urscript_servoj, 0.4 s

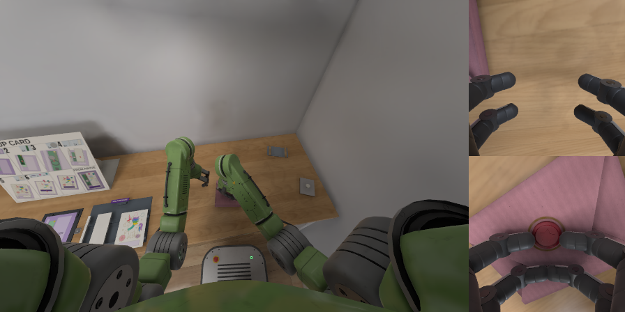R joints -34 -23 60 69 130 135 -75, 389 7 27, 0 0 -100, -53 -85 0, 22, tips 19 -18 131, 18 20 131, -18 6 130, -18 -6 130. L joints -5 -17 48 87 105 165 18, 434 166 69, 0 0 -100, 4 100 0, 60, tips 19 38 138, 18 -38 138, -18 -39 138, -18 38 139. Torso joints 759. Base. Head -2 55. Camera 105 -3 745, 57 -3 -82, -4 -100 0
servoj([-0.5857, -0.3963, 1.0506, 1.1978, 2.2638, 2.3535, -1.3067]) # right
rq_move(211) # right
set_thumb([0.019, -0.018, 0.131]) # right
set_index([0.018, 0.020, 0.131]) # right
set_middle([-0.018, 0.006, 0.130]) # right
set_ring([-0.018, -0.006, 0.130]) # right
servoj([-0.0889, -0.2917, 0.8308, 1.5242, 1.8303, 2.8808, 0.3070]) # left
rq_move(133) # left
set_thumb([0.019, 0.038, 0.138]) # left
set_index([0.018, -0.038, 0.138]) # left
set_middle([-0.018, -0.039, 0.138]) # left
set_ring([-0.018, 0.038, 0.139]) # left
set_torso([0.759])
set_base([0.000, 0.000, 0.0000])
set_head([-0.0433, 0.9591])

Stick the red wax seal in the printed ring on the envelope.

servoj([-0.5863, -0.3981, 1.0579, 1.1969, 2.2582, 2.3615, -1.3119]) # right
rq_move(241) # right
set_thumb([0.018, -0.008, 0.125]) # right
set_index([0.016, 0.003, 0.122]) # right
set_middle([-0.018, -0.006, 0.122]) # right
set_ring([-0.018, 0.007, 0.122]) # right
servoj([-0.0888, -0.2912, 0.8299, 1.5246, 1.8307, 2.8804, 0.3073]) # left
set_index([0.018, -0.039, 0.139]) # left
set_head([-0.0433, 0.9568])
